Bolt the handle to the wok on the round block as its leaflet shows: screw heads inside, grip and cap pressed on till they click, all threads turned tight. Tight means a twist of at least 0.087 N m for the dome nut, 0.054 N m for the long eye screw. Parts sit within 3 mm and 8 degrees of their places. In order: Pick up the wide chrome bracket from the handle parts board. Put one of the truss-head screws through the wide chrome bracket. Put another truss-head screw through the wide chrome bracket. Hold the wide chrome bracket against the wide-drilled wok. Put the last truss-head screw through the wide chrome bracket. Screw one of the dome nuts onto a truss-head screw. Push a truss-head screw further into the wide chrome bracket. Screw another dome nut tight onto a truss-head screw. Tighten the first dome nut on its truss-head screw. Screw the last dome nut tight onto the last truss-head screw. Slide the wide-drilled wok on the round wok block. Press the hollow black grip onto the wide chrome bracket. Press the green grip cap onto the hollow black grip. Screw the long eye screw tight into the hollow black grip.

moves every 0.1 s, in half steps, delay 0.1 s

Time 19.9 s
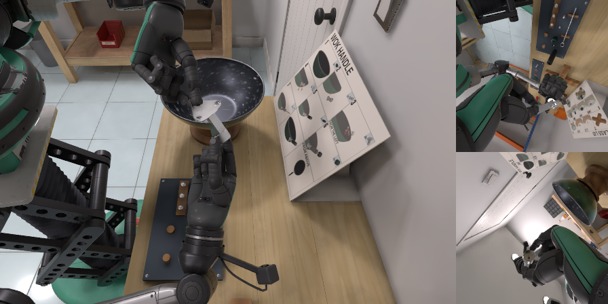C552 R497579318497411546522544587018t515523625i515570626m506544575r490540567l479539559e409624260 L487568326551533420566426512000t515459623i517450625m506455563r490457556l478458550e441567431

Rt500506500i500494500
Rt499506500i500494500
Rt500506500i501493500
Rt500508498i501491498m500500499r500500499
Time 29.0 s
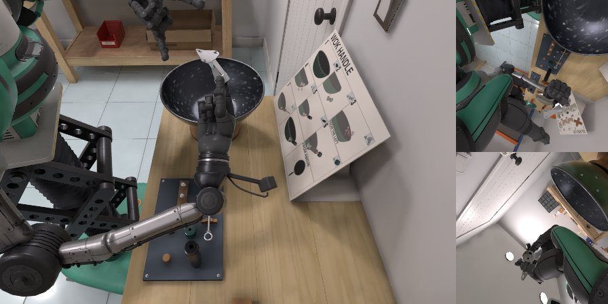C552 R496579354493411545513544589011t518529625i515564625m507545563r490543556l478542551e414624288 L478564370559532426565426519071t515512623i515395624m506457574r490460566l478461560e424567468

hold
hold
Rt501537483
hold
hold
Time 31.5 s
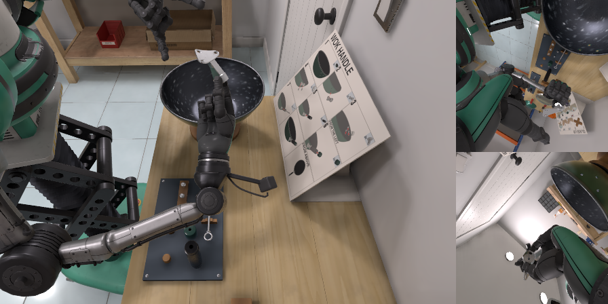C552 R496579354493411545513544589011t514529624i516564626m507545563r490543556l478542551e414624288 L478564370559532426565426519071t515512623i515395624m506457574r490460566l478461560e424567468

hold
hold
hold
hold
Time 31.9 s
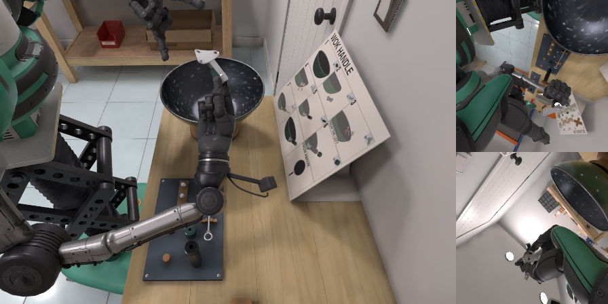C552 R496579354493411545513544589010t513529624i516564626m507545563r490543556l478542551e414624288 L478564370559532426565426519071t515512623i515395624m506457574r490460566l478461560e424567468

Rt507537483
hold
hold
hold
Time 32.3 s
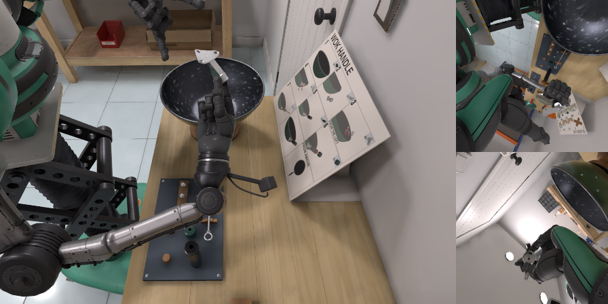C552 R496579354493411545513544589011t514529624i516564626m507545563r490543556l478542551e414624288 L478564370559532426565426519071t515512623i515395624m506457574r490460566l478461560e424567468

hold
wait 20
Rt507537483
R500500500499500498500 L497502499498498501500t500492501i500504501
R502502499498502496500 L496506495498492505500t500486501i500510501
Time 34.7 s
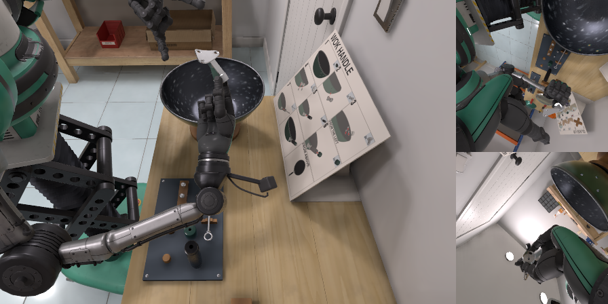C552 R496579354493411545513544589011t515529624i516564626m507545563r490543556l478542551e414624288 L478564370559532426565426519071t515512623i515395624m506457574r490460566l478461560e424567468

R505504497494504492500 L491512491494484512500t500485500i500512501
R509506496492504488500 L487518486492476515500t500488494i500509499
R509506496490506485500t501537483 L484524485489470519500t500489488i500509491
R510508497490506485500 L481524484490468520500t501489484i501511484
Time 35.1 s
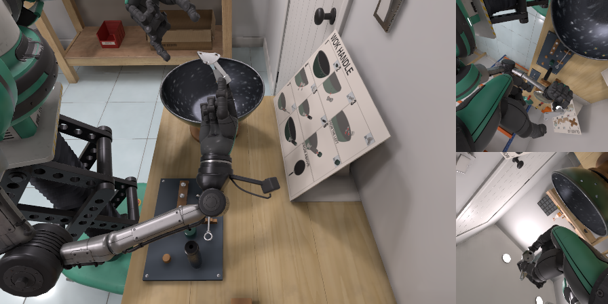C552 R498581353488413549518546587011t520529624i515564625m507545563r490543556l478542551e416623287 L477567368565534433567433531046t515494621i515410625m506457574r490460566l478461560e423570469

R510508497488506484500 L481524484488468521500t501491488i501511484
R511508495488506484500 L483524484488468521500t501489493i501510490
R511508495490506485500 L483526484488468521500t501490497i501511496
R511508495490506485500 L482524482489468519500t500494499i501510499
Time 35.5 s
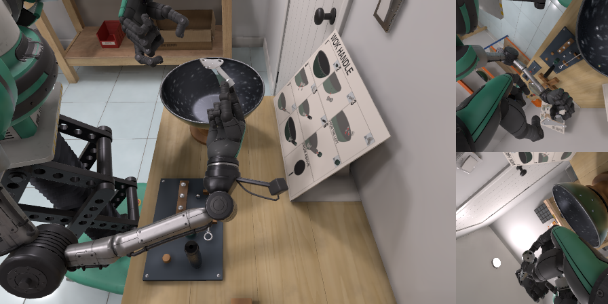C552 R499583353482419555526550582011t519529624i515564625m507545563r490543556l478542551e419622286 L474572366573540444567445549028t516483608i516423608m506457574r490460566l478461560e422571470

R510508497489508486500 L482524482489468519500t501496500i501505500
R509508496488508484500t500537483 L483522484488468521500i500501500
R509508496490506485500 L483522484488470521500t500499499i501504499m500500499r500500499l501499499e501502497
R511508495490506485500 L483524484488470521500t499503499i500503500m500499500r500499500l501500500
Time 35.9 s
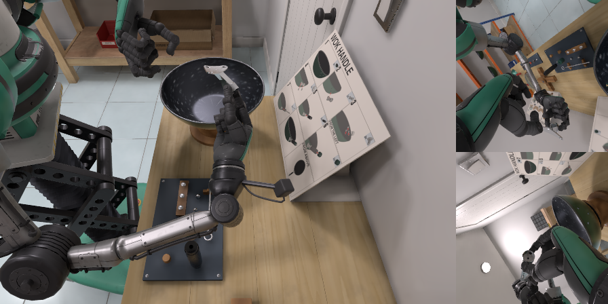C552 R501585352475427563537553576011t518529624i515564625m507545563r490543556l478542551e421621285 L470578363578548460560461570016t517475607i517432608m506457574r490460566l478461560e422573470

R512506497490506485500 L485524483488468521500t500497500
R510506497488506484500 L485524483488468521500t500495499i500503499m500500499r500500499l500500499
R509508496489506486500 L485522483490468520500t500500501i500499500m500500501r500500501l500499500
R509508496489506486500 L483522484490468520500t500501500i500501500l500499500
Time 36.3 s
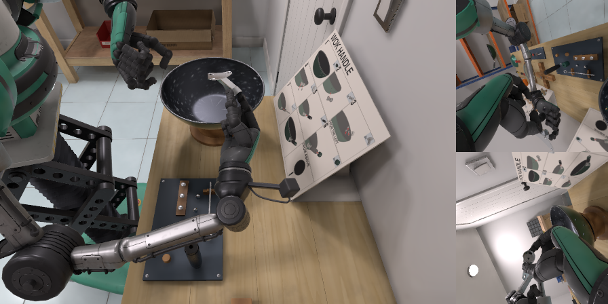C552 R503587351470435569546554571011t516529624i515564626m507545563r490543556l478542551e423620285 L467583359578557474547475585011t517472606i518436607m506456574r490460565l479461559e424575467

R509508496490506485500 L485524483489468519500t501500501i500499501m500500501r500500501l500500501
R510506497490508483500 L488526484487468519500
R510506497490508483500 L491528482488468521500t500498500i500499500
R509506496489506486500 L493530481488468521500
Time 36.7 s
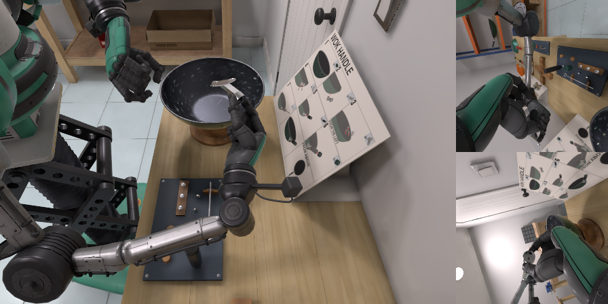C552 R505589351466444575556553564011t516529624i515564626m507545563r490543556l478542551e425619284 L464589357573567487529487595012t518472607i518435608m507456575r490460566l478461560e426578463

R509508496489506486500 L496534478490468520500
R511508495490506485500 L501536475490468520500
R509508496490506485500 L506538475490468520500
R509508496490506483500 L506542475487468519500
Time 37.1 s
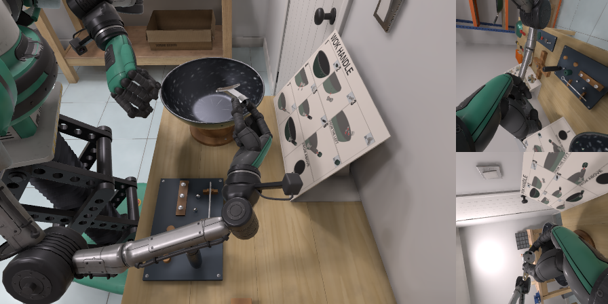C552 R507591350464452580563551559011t516529624i515564626m507545563r490543556l478542551e426618283 L464595353565576496510496599012t517472607i518434608m507456575r490460566l478461560e427582458

R508506498490508483500 L508542474487468519500
R510506497489508486500 L508542474490468520500
R507506497489506486500 L508542474490468520500
R507508497490506483500 L508544474490468520500
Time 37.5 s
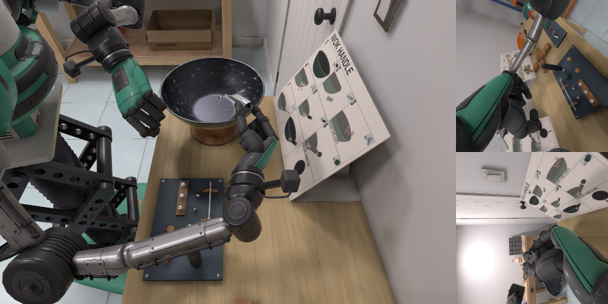C552 R509594350463464586572547551011t516529624i515564626m507545563r490543556l478542551e427617282 L465606347552586505484504599012t517472607i518434608m507456575r490460566l478461560e428591448

R508510498490506485500 L508544474489468519500
R506514499489506486500 L508544474489468519500
R503514501489506486500 L508542474487468519500
R502516504490508483500 L508544476488468521500
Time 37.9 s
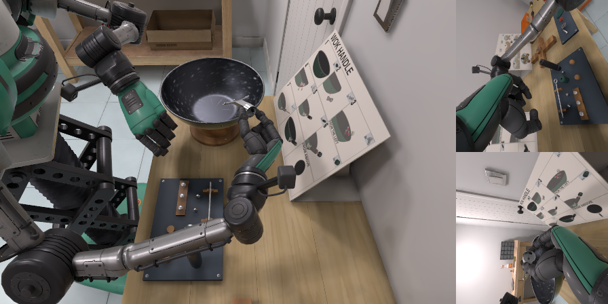C552 R511597349463475590579542544011t516529624i515564626m507545563r490543556l478542551e426617282 L466615342537593508461508592012t517472607i518434608m507456575r490460566l478461560e427597440

R500518504490508483500 L508544476490468520500
R499522507490506485500 L508544476489468519500e494520465
R497524508489506486500 L508542474489468519500e503504474
R495528509489506486500 L508544474487468519500e512488479
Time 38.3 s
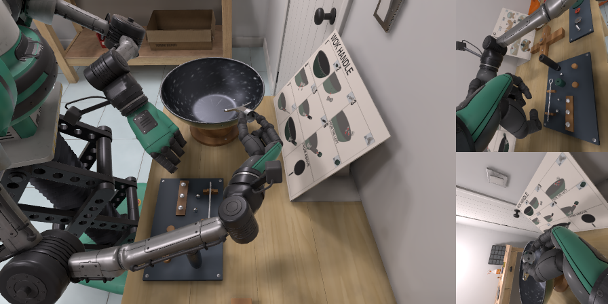C552 R511601351465486593586536538011t516529624i515564626m507545563r490543556l478542551e424618282 L467625337521597507439507579012t517472607i518434608m507456575r490460566l478461560e426601433

R495528509489506486500 L510546475488468521500e516480481
R495528509490506485500 L509550478490468520500e516480481
R496528511490506483500 L508562479491472518500e507490481
R494530512490506483500 L506586486493480512500e492514484
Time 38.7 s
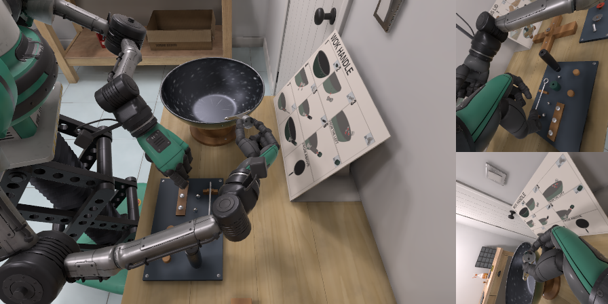C552 R510607352468497595591529531011t515529624i515564626m507545563r490543556l478542551e421619282 L468635331505600503422502563012t517472607i518434608m507456575r490460566l478461560e429598429

R494526510490506485500 L503596492495488507500e481530489
R495522507492506488500 L501584497497494504500e481530493
R496514506494504492500 L500556500
L498528501
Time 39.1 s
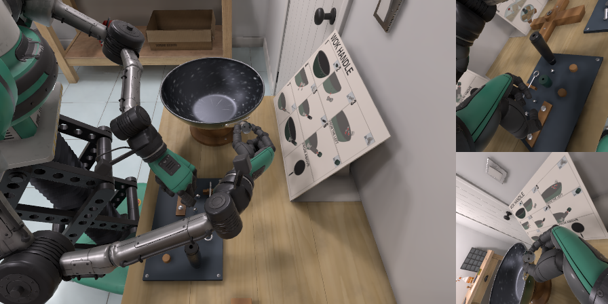C552 R509613354472505596594522526011t515529624i515564626m507545563r490543556l478542551e419620283 L469651330500600501417499556012t517472607i518434608m507456575r490460566l478461560e426602427

L498508501499500498500
hold
hold
L500510500
